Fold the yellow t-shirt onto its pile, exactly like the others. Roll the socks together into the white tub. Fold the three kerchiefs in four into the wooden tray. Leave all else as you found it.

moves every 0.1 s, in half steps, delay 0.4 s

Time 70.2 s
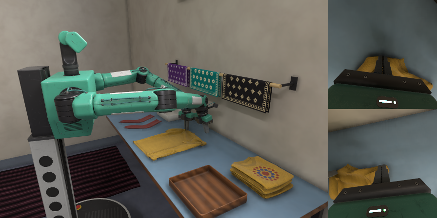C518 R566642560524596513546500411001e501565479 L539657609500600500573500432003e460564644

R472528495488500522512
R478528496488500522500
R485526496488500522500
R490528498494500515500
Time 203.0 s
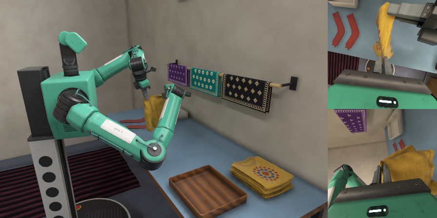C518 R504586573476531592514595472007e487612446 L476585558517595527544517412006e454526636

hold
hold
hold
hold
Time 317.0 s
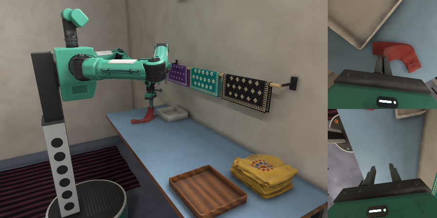C518 R499574599500600500589499546040e490537508 L473638687501600502448502415003e405534727

L463454466506526493500
L459458465506528493500
L456462462505526495500e492466500
L450466460505526495500e495466497
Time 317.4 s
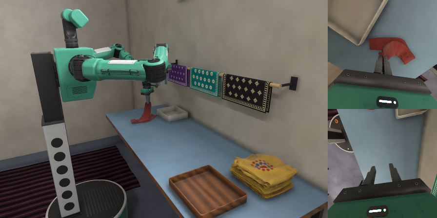C518 R499574599500600500589500546040e490537508 L468626681505600506439507421003e403525728

L452470461506526493500
L467484475503516495500
L488494491
hold
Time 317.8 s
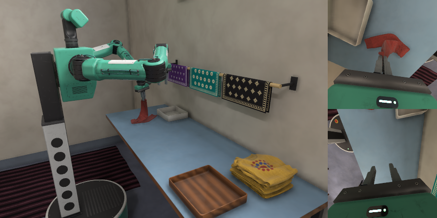C518 R499574599500600500589499546040e490537508 L459618673511599509425514435003e400517729

hold
L498498500500502500500
L496498499
hold
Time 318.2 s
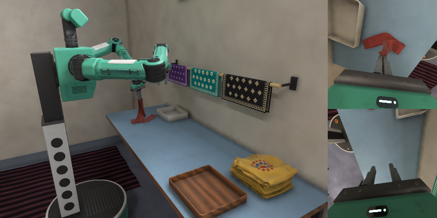C518 R499574599500600500589499546040e490537508 L454615669514598510420518443003e399513729

hold
L494500499
L478500490503508497500
L459502481503518495500
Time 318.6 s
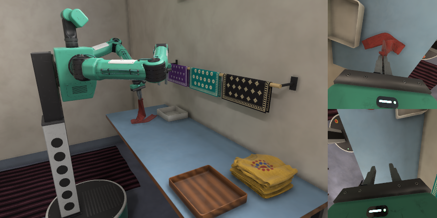C518 R499574599500600500589499546040e490537508 L454615669514598510419517444003e399513729

L448504476504522493500
L444506475504522491500e498498501
L444510475504524491500
L446514478504524493500e495526511
L443520481503520495500e491550520
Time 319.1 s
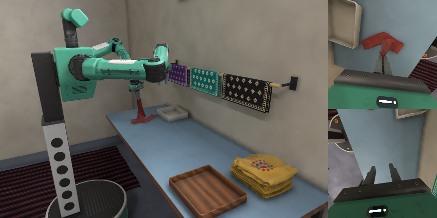C518 R499574599500600500589500546040e490537508 L450615667517598510416520449003e399513729

L440526483501518494500e491552518
R498498501 L439534482501518494500e494558515
L439542482501518494500e489576518
L442546483501518494500e482588520
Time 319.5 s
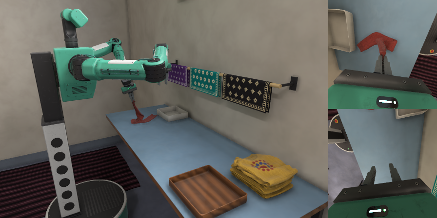C518 R499574599500600500589499546040e490537508 L439617662525596510411527464003e398515730

Re503502505 L448550487501518494500e471598524
L455552489501514494500e463604522
L461552492501510496500e460594519
L465554493501508496500e457588514
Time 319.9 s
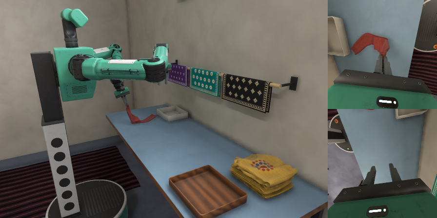C518 R499574599500600500589499546040e490537508 L427625658530595508408531476003e396528734

L467558493501508496500e459582508
L470560494501508496500e453578507
L476558496499508496500e458562504
L484536498e473536501
